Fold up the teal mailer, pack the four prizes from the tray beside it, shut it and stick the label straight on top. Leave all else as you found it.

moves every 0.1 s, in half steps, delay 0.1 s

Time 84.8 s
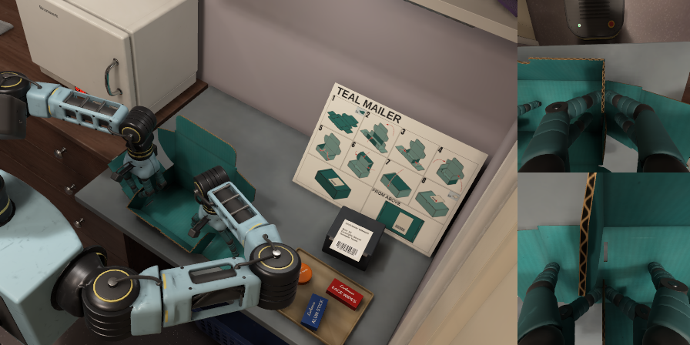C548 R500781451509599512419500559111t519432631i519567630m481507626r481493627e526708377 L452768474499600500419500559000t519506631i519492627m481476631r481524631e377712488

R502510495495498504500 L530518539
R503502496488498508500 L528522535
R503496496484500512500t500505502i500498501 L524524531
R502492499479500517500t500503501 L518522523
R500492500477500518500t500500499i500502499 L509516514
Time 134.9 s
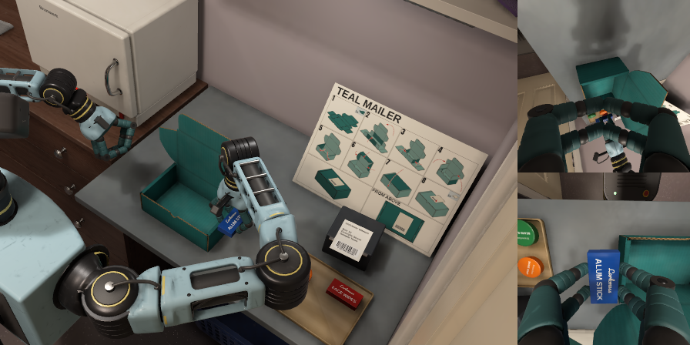C548 R504757448500600499416501554034t519475630i519526631m481525631r481475630e526697376 L441743482563577491552466578000t519506608i519493609m481493609r481506608e329704482

R388500591
R388500589502504499500
R389502588
R399516581503502501500
R412538571503502501500
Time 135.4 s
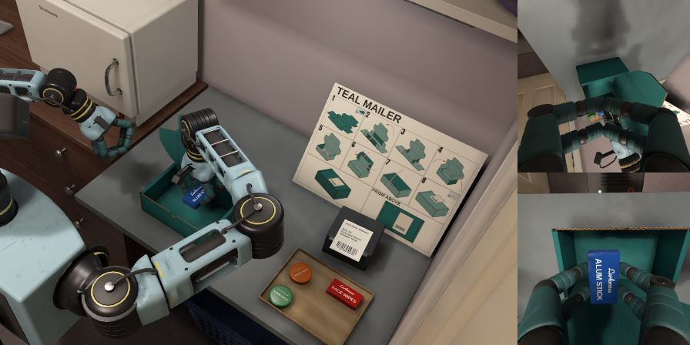C548 R482758467501600499417501556034t519475630i519526631m481525631r481475630e514696399 L440743482563577491552466578000t519506608i519493609m481493609r481506608e329704482

R440566546 Lr500499499
R467588524
R490594507
R500588500
R503570496
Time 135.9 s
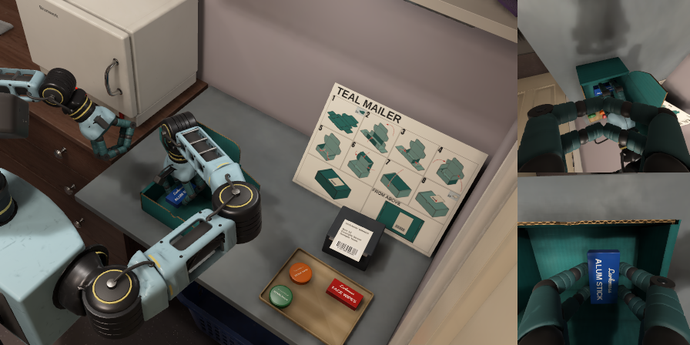C548 R474773474500600499418501557034t519475630i519526631m481525631r481475630e508704407 L440743482564577491552466578000t519506608i519493609m481493609r481506608e329704482

R501550497
R501530497
hold
hold
hold
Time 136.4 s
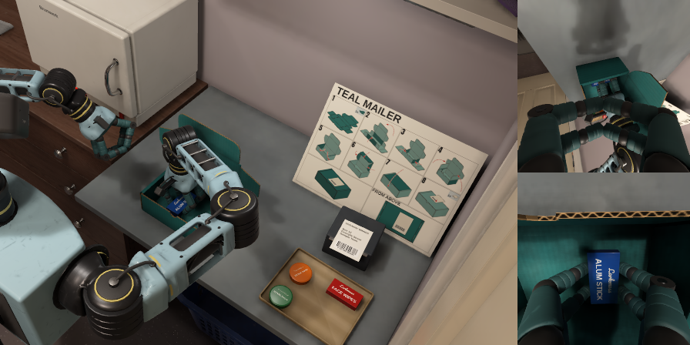C548 R474780474500600500417500556034t519475630i519526631m481525631r481475630e507707407 L440743482564577491552466578000t519506608i519493609m481493609r481506608e329704482

hold
hold
hold
R502500495
hold
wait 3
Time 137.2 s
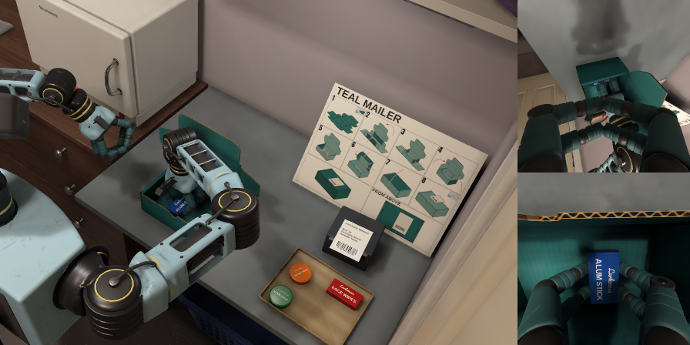C548 R475780474500600500417500556036t519474630i519526631m481526631r481474631e507707407 L440743482564577491552466578000t519506608i519493609m481493609r481506608e329704482

Rt500505499i500490498m500490498r500509498
Rt500501500i500501500m500501500r500501500
Rt500498500i500502500m500502500r500498500
Rt500496500i500504500m500504500r500496500 Lr500498499
Rt500490500i500510500m500510500r500490500
Rt500491500r500490500
Rr500493500
Rt500498501i500503500
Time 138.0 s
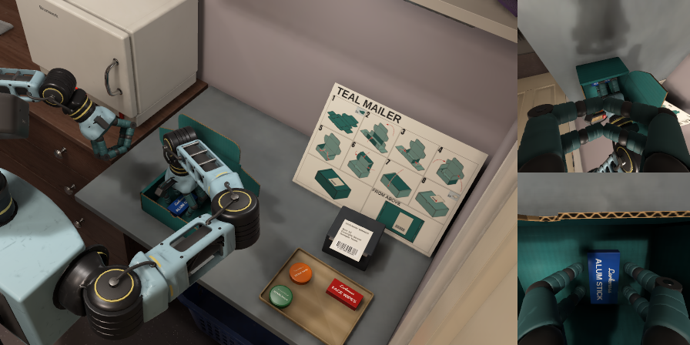C548 R475780474500600500417500556056t519464630i519536631m481536631r481464631e507707407 L440743482564577491552466578000t519506608i519493609m481493609r481506608e329704482

Rt500499501i500501500m500501500
hold
R501476497
R501434497
R506396495
R515378486
